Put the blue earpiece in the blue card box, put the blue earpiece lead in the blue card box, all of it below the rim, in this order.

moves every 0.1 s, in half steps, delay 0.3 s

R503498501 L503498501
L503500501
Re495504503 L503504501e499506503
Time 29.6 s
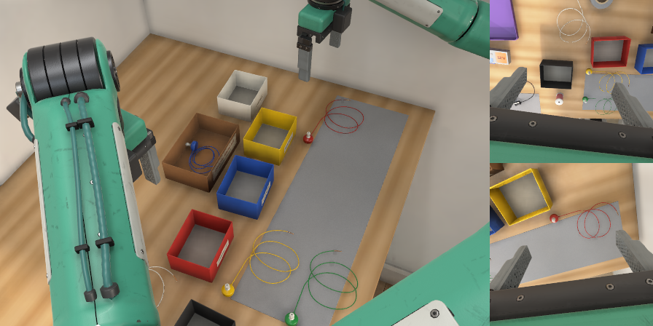C549 R528654444500600500556500583110e612631423 L452631344499600500556500583110e483594258

Re493510504 L503510501e499514503
R502496499e498510527 L502516499e499520503
R503496501e506504557 L502520499e499524503
Re509500574 L503526501e499528503
Re506500576 L504530502e498534504
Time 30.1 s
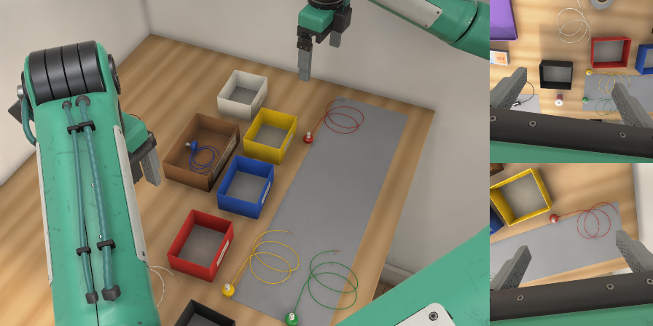C549 R528654444500600500556500583110e611632423 L452632344500600500556500583110e483595258

R504502502 L504498507e499500503
hold
hold
R503500501
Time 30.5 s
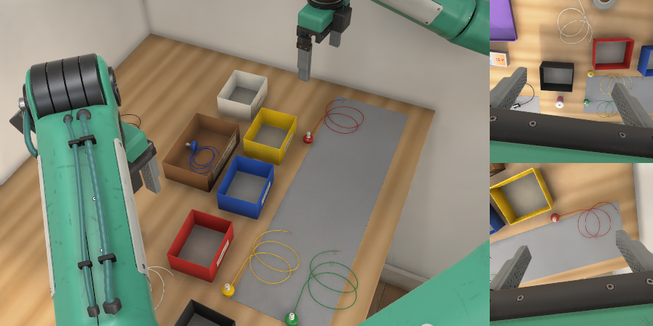C549 R528653444500600500556500583110e612633429 L452635344500600500556500583110e483598258

hold
R495502499500500500495
R476506496500498500500
R452512487500496500489
R427518479500494500500 L502498499
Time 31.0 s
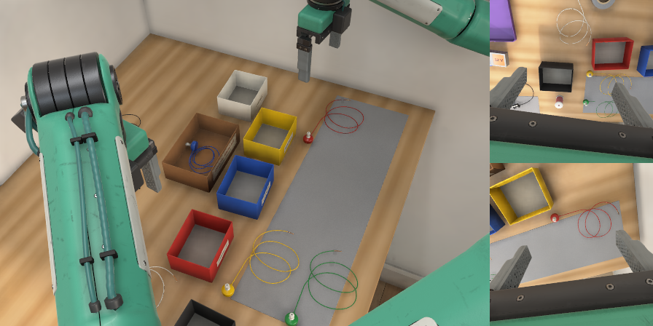C549 R528654444500600500556500583110e612633429 L452635344500600500556500583110e483598258

R409522473501492502487
R401524471501492502500
R396524471499492503488
R397524473499490503500
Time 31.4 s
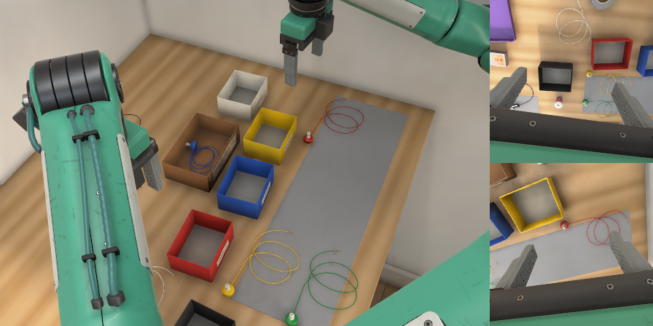C549 R518657441501600500554500584093e604632428 L452635345499600500556500583110e483598258

R397524473501490502488
R396524471501492502500
R399524472499492503489
R406522475499492503500
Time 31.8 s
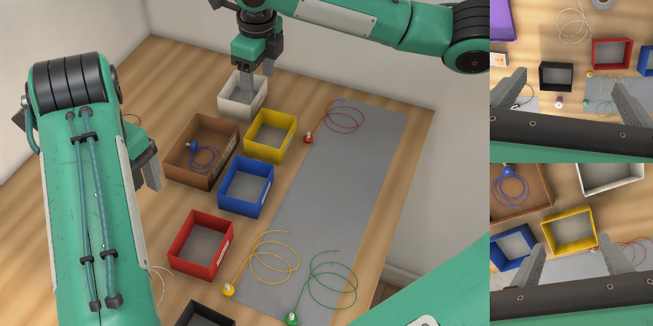C549 R495663435500600499548500588068e585626425 L452635344500600500556500583110e483598258

R420518480501494502496
R444512485501496502500
R469506491
R489500497499498503500
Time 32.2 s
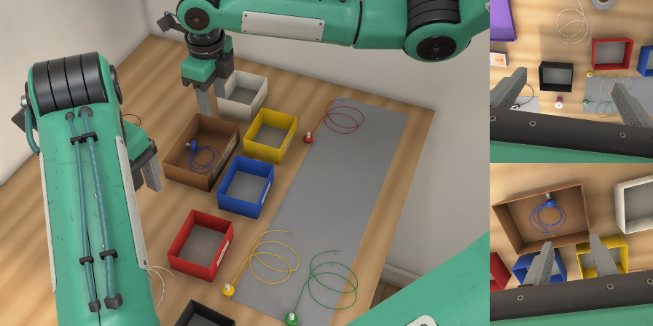C549 R473669429501600499542500591046e566614420 L452635344500600500556500583110e483598258

hold
hold
hold
hold
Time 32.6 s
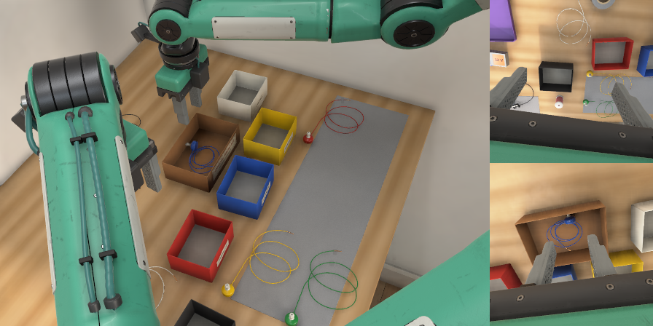C549 R465671427501600500540500592042e557606417 L452635344500600500556500583110e483598258

hold
R505496501
hold
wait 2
R504502500 L503502501
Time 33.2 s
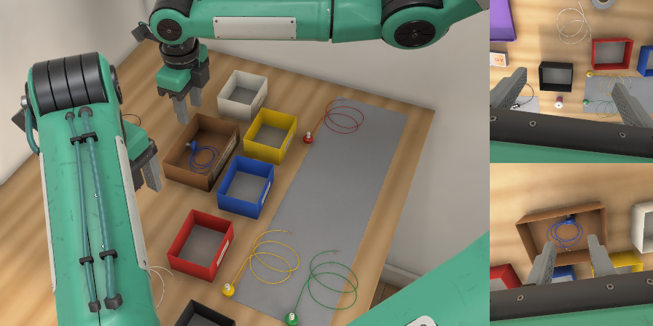C549 R465670427500600499540501592042e557607417 L452635344500600500556500583110e483598258

R502512499e494508501 L503514501e500518504
R503530501e494526501 L504530500e499536505
R503544501e495538499 L503544501e500546504
R503550501e495538499 L501548502e500546504
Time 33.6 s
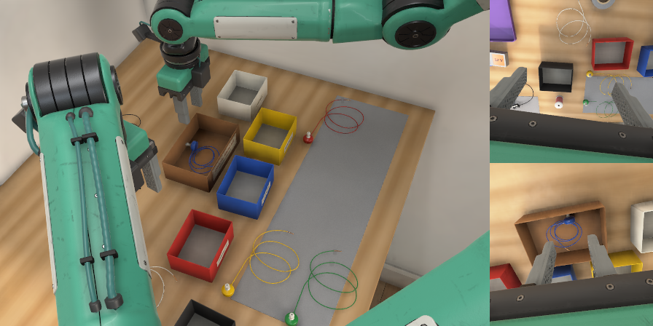C549 R465671427500600499540501592042e557607417 L452636344500600500556500583110e483598258

R504548500e495536499 L503548501e500546504
R504540500e495536499 L504542500e499542503
R503530501e496536500 L504530500e498538504
R503514501e497526502 L503514501e496528505
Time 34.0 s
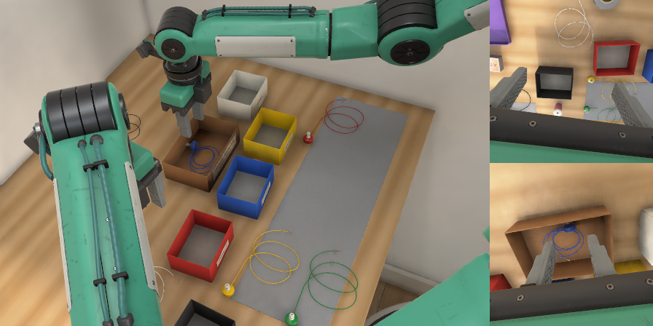C549 R465681427500600499540501592042e557615417 L452646344500600500556500583110e483607258

R503502501
hold
hold
hold
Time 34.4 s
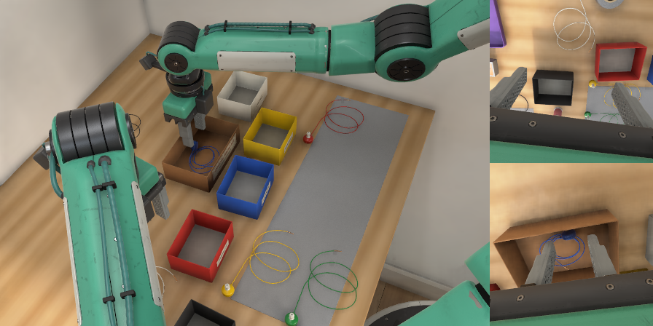C549 R465687427500600499540501592042e557623418 L452652344500600500556500583110e483615258

R499508498500500500497
R495520499500500500496
R496528500
R498532501
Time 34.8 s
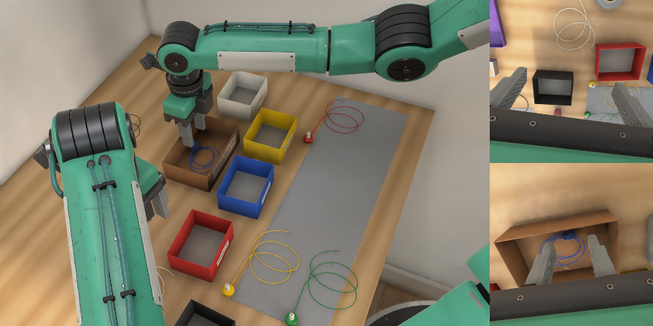C549 R465687427500600499540501592042e557623418 L452652344500600500556500583110e483615258

R502528499
R502520499501500502500
R503512501
R504508502
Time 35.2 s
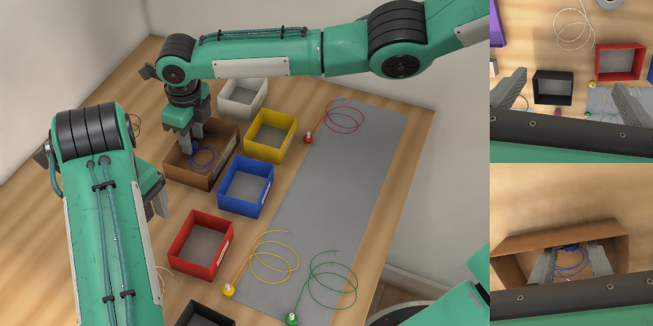C549 R463694427500600499540500592038e554621416 L452652344500600500556500583110e483615258

hold
hold
R504502500500500500462
hold
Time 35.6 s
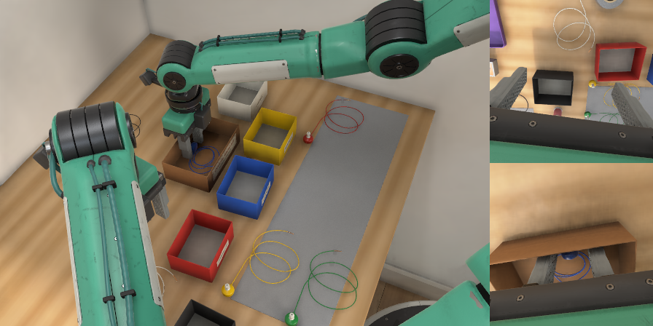C549 R463696427500600500540500592038e553620415 L452652344500600500556500583110e483615258

R505500501
hold
hold
hold
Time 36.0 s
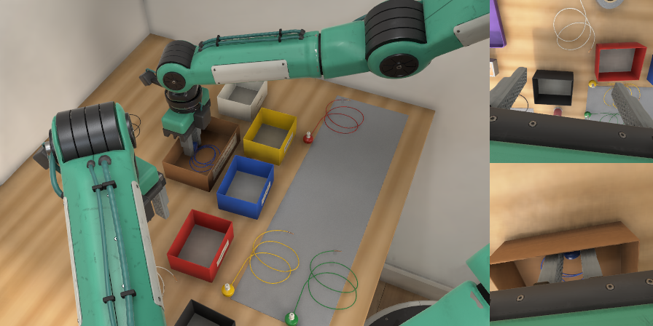C549 R463696426500600499540501592021e553619415 L452652344500600500556500583110e483615258

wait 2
R505484501
R504462500
R504434500
R509416495
R522412482
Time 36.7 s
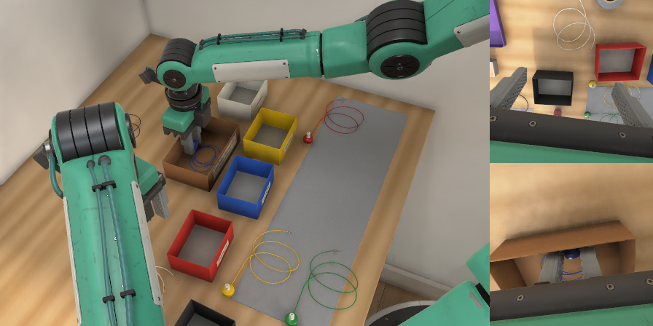C549 R463694427500600500540500592020e554620415 L452652344500600500556500583110e483615258

R539422465499498498500
R559454446499496498500
R572484433499494498500
R581504428499494498500
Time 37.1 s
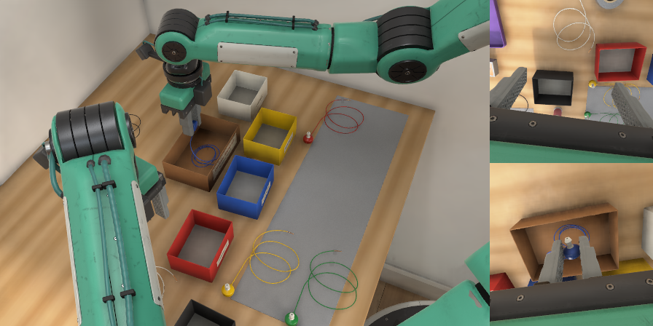C549 R466677424499600500540500592020e558624417 L452652344500600500556500583110e483615258

R581510428499496498500
R575510431499496498500e555542479
R566508439499496498500
R549508454500496500500
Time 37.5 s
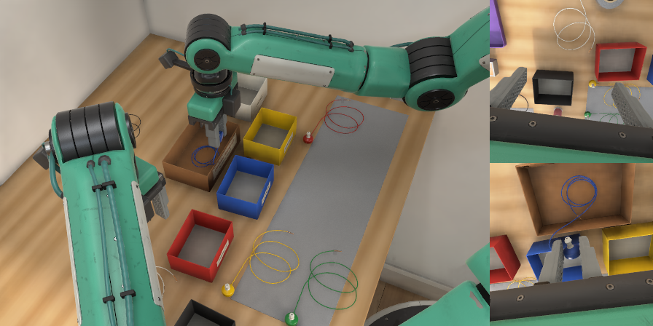C549 R481674411499600500537500593020e570636414 L452652344500600500556500583110e483615258

R533506469
R519502484
hold
hold
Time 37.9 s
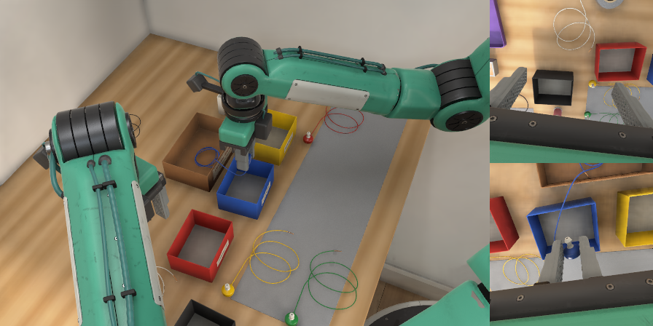C549 R492675399499600500534500594020e581644409 L452652344500600500556500583110e483615258

hold
hold
hold
hold
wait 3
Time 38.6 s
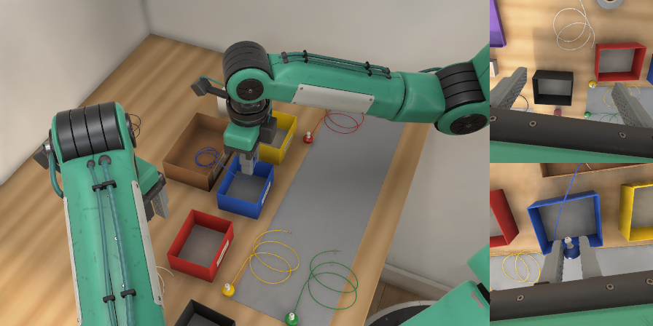C549 R494676398499600500534500594020e583645408 L452652344500600500556500583110e483615258

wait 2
R500514504
R499530510
R498544513500498500500
R499550510
R501554506
R502552503
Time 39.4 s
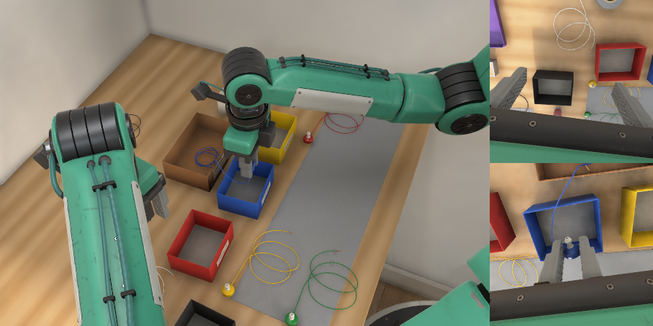C549 R493680399500600500534500594020e583646408 L452652344500600500556500583110e483615258

R502542503
R503530501
R503518501
R503508501500500500511
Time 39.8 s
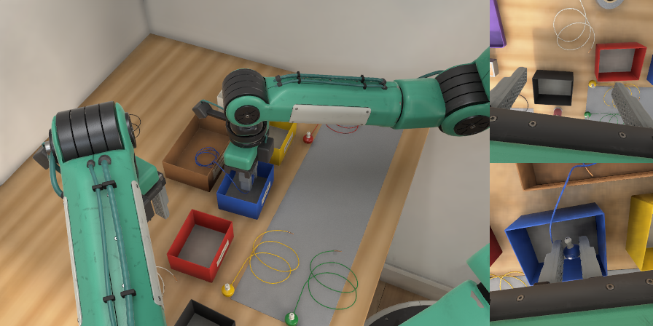C549 R493692400500600500533500594020e585646408 L452652344500600500556500583110e483615258

hold
hold
hold
hold
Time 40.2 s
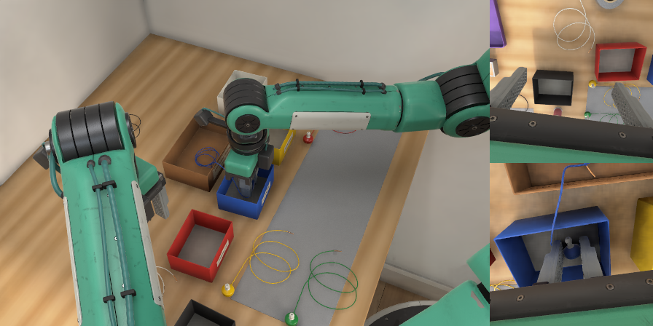C549 R493696400500600500533500594031e585647408 L452652344500600500556500583110e483615258

hold
R502482499
R502462499
R503438501
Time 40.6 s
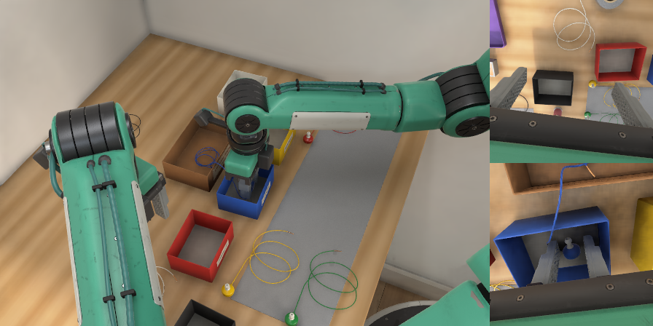C549 R493696400500600500533500594031e585647408 L452652344500600500556500583110e483615258

R499420503
R486414511500502500500
R468424524
R445452540500504500500
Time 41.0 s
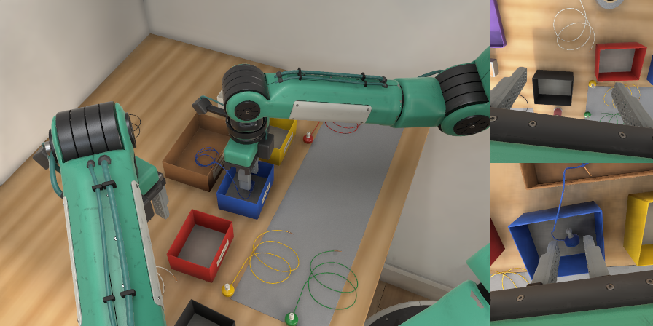C549 R493686400500600500533500594031e585646408 L452652344500600500556500583110e483615258

R428484550500506500500
R427498553500506500500
R435500546500504500500
R453500535
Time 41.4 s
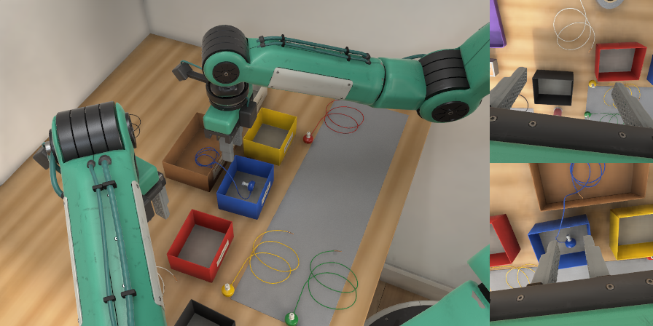C549 R483674407500600500536500593031e576641411 L452652344500600500556500583110e483615258

R471498522501502502500
R487498510
R498498504
hold
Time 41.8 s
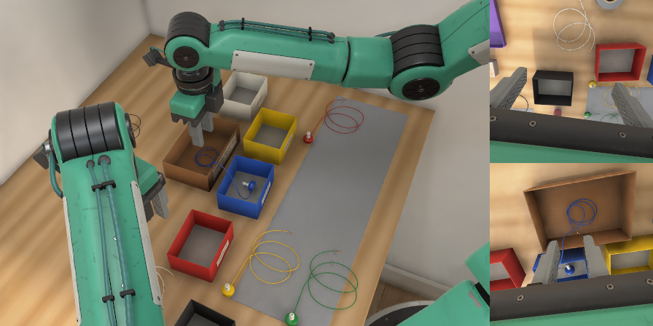C549 R471674415501600500538500593031e563631414 L452652344500600500556500583110e483615258

hold
hold
hold
hold
